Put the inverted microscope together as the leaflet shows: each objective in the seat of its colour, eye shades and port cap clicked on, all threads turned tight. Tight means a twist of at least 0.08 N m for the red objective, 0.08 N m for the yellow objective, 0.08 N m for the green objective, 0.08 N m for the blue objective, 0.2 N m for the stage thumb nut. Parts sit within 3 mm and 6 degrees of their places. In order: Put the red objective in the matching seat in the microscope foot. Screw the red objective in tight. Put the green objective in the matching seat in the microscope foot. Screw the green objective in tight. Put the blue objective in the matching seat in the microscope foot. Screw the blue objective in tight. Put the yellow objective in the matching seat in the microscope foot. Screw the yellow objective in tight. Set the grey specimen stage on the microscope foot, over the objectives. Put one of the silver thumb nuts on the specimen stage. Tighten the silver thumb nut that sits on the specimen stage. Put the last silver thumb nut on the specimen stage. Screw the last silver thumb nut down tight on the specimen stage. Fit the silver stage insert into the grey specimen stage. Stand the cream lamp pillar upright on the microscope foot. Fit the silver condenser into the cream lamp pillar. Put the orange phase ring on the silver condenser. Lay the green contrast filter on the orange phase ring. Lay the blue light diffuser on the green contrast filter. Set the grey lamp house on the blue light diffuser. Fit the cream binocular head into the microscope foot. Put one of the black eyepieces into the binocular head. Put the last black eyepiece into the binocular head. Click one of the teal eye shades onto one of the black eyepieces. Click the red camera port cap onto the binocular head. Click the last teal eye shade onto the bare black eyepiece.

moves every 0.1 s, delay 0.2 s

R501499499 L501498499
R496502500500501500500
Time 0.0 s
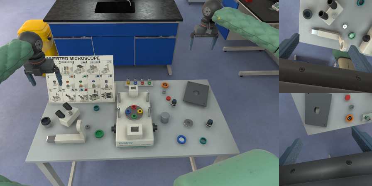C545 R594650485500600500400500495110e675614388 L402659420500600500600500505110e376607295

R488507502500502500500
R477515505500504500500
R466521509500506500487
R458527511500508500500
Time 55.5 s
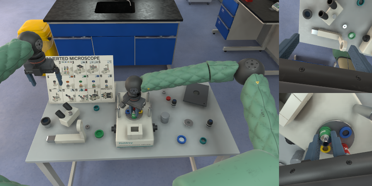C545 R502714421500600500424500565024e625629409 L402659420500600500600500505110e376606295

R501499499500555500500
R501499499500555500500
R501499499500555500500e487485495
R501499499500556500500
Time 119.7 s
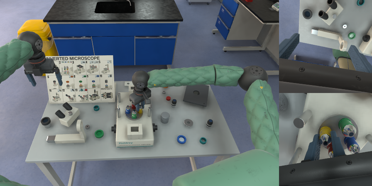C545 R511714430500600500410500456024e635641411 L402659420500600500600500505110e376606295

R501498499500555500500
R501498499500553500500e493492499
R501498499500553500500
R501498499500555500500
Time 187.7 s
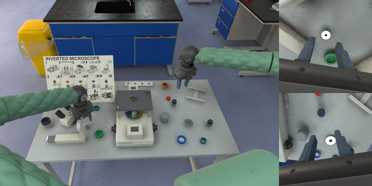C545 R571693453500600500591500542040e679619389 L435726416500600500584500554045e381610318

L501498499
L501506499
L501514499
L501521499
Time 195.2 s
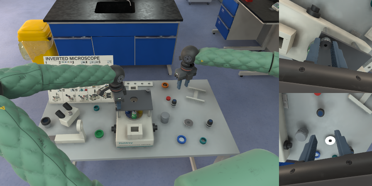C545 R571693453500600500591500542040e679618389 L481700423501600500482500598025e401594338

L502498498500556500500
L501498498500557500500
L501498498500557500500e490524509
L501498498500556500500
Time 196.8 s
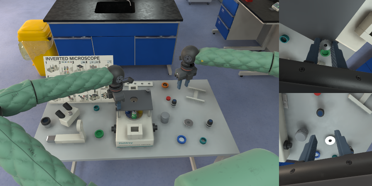C545 R571693453500600500591500542040e679618389 L481700423500600500516500401025e387620341

L500498499500555500500
L500498500500556500500e500511508
L501498500500556500500
L501498500501556500500
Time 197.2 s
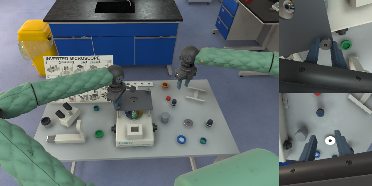C545 R571693453500600500591500542040e679618389 L481700423500600500432500427025e385624342

L501498500501555500500e505497506
L501498500501554500500
L501498500501555500500
L501498499500553500500
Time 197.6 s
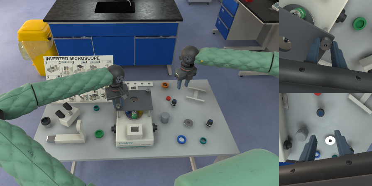C545 R571693453500600500591500542040e679618389 L481700423500600500401500488025e386624342

L501498499500546500500e505498507
L502499499500534500510e508487505
L501498499500519500509
L501498500500507500500
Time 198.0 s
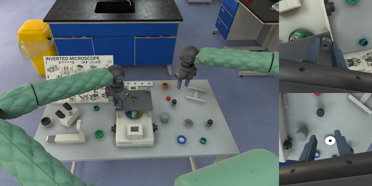C545 R571693453500600500591500542040e679618389 L481700423500600500416500555025e386622342

hold
L501499499500498500500
L501498498500488500500
L500497497501476500500
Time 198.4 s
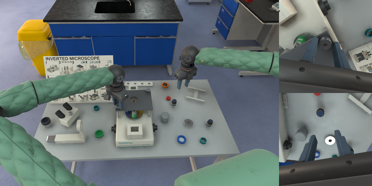C545 R571693454500600500591500542040e679619389 L481700423500600500423500564034e387622342

L501497497501462500500
L501498498500452500500
L501498499500447500500
L501498499500447500500e509490506
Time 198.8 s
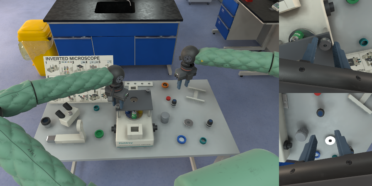C545 R571693453500600500591500542040e679618389 L481700423500600500404500527034e388618341

L502498499500446500500
L501499499499446500500e509491507
L501498499500446500500
L501498499500447501500
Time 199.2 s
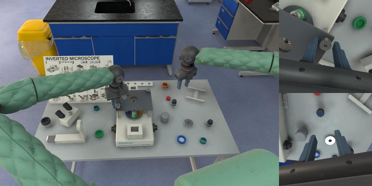C545 R571693453500600500591500542040e679619389 L481700423500600500418500443034e390612340

L501497499500447501500e511487506
L501498499500447500500
L501499499500446500500
L501498499500446500500
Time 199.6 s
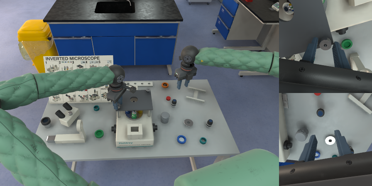C545 R571693453500600500591500542040e679619389 L481700423500600500480500402034e393607339

L501498499500446500500
L501498499500447500500e513486506
L501498499500447500500
L501498499500445500500
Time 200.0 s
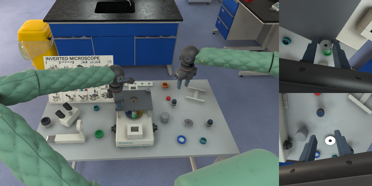C545 R571693453500600500591500542040e679619389 L481700423500600500547500412034e397599339

L501498499500445500500
L501498499500445500500
L501498498500445500500
L501498499500446500500
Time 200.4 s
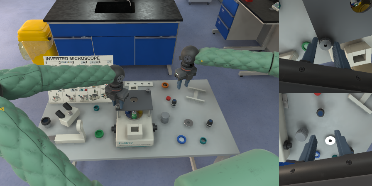C545 R571693453500600500591500542040e679619389 L481700423500600500598500480034e404590338

L501498499500446500500
L501498499500447500500e525481508
L501498499500447500500e515492509
L501499499500450500500e502505509
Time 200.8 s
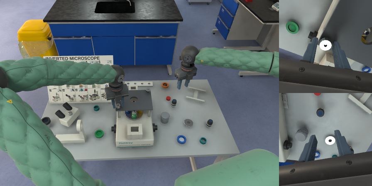C545 R571693453500600500591500542040e679618389 L481700423500600500588500547034e413579337

L500499499500450500500e503504509
L500499499500451500500e502504509
L501498499500451500500e506500509
L501499498500451500500e503504509
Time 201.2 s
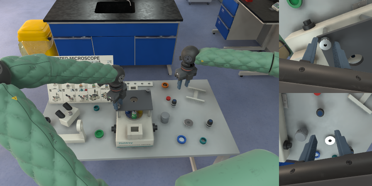C545 R571693454500600500591500542040e679618389 L481700423500600500535500594034e414579337

L501498498500454500500e503504509
L501498499500462500500e495511509
L501498499500474500480e492514510
L500499499500487500500
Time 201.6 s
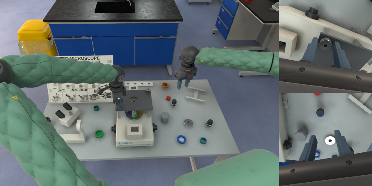C545 R571693453500600500591500542040e679618389 L481700423500600500468500595034e413579337

hold
hold
hold
hold
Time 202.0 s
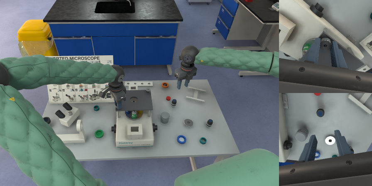C545 R571693453500600500591500542040e679618389 L481700423500600500452500588023e412581337

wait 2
L501498499500513501500e482526510
L501498499500527501500
L501498499500540500500e477533509
L502498499500548499500
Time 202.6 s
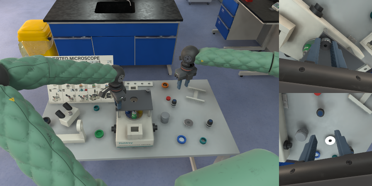C545 R571693454500600500591500542040e679619389 L481700423499600500463500593023e406587338

L502498499500554499500
L502498499500555499500
L502498499500555500500
L501498498500553500500e489524510
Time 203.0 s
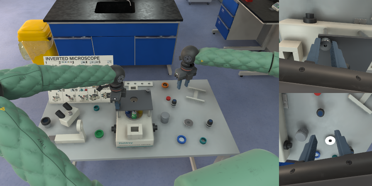C545 R571693453500600500591500542040e679619389 L481700423499600500532500595023e399597338

L501498498500554500500
L501498498499554500500
L501498498499553500500
L501498498499553500500
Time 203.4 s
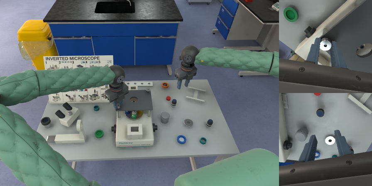C545 R571693454500600500591500542040e679618389 L481700423500600501589500545023e394604339

L501498498499552500500
L501498498500553500500
L501498498500554500500
L501498498499553501500
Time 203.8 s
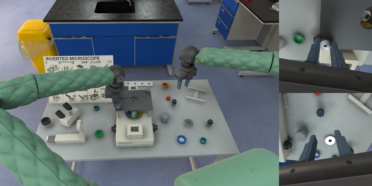C545 R571693453500600500591500542040e679618389 L481700423500600500595500470023e391610340

L501498498500554501500e498515509
L501498498500554500500
L500498498500553500500e498516509
L500498498500553501500
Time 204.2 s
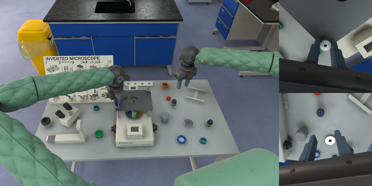C545 R571693453500600500591500542040e679619389 L481700423500600500547500412023e389615340

L501498499500554501500e499513509
L501498499500555501500
L501498499500555500500
L500498499500554500500
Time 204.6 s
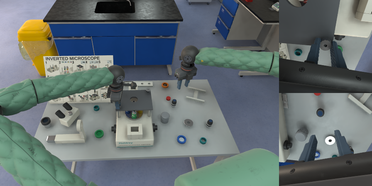C545 R571693453500600500591500542040e679619389 L481700423500600500472500404023e387620341

L500498499500553501500
L500498499500552501500
L501498499500552500500e506494506
L501498499500551500500
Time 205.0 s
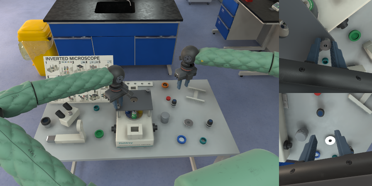C545 R571693453500600500591500542040e679619389 L481700423500600500412500452023e386622342

L501498499500553501500
L501498499500552500500
L501498499500545500500e504500506
L501498499501535500510e507492505
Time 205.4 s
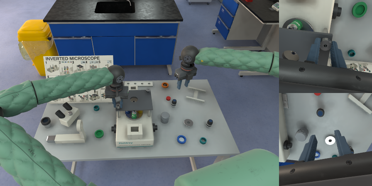C545 R571693453500600500591500542040e679619389 L481700423500600500403500525023e386621342

L501498499501521500500
L501498499500508500500
hold
hold
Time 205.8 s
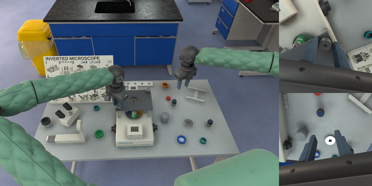C545 R571693453500600500591500542040e679619389 L481700423500600500423500564033e387619341

L501498499500491500500
L501498499500479500500
L502498499500465501500
L502498499500453501500e508490506
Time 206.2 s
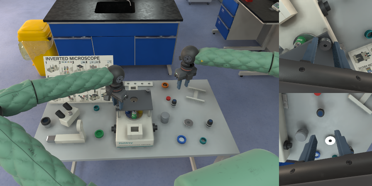C545 R571693454500600500591500542040e679619389 L481700423500600500418500557033e388618341

L501498499500447500500
L500498499501446500500e507492504
L500498499501446500500
L501498498500447500500
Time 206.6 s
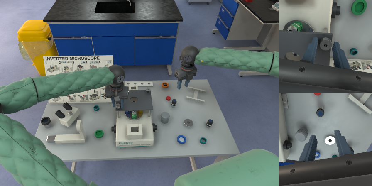C545 R571693453500600500591500542040e679619389 L481700423500600500402500483033e390613340

L502498499500447500500
L502498499500446500500e511487507
L501498499500447500500
L501498499500446500500
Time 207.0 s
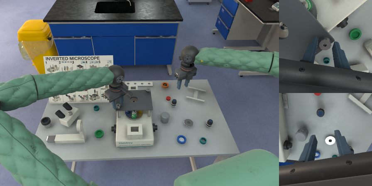C545 R571693453500600500591500542040e679619389 L481700423500600500434500425033e393607340

L501499499500447500500
L501498499500446500500e514486506
L501498499500445500500
L501498498500445500500
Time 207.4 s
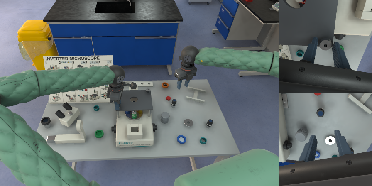C545 R571693453500600500591500542040e679618389 L481700423500600500505500400033e397600339

L501498499500446500500
L501498499500447500500
L501498499500446500500
L501498499500445500500
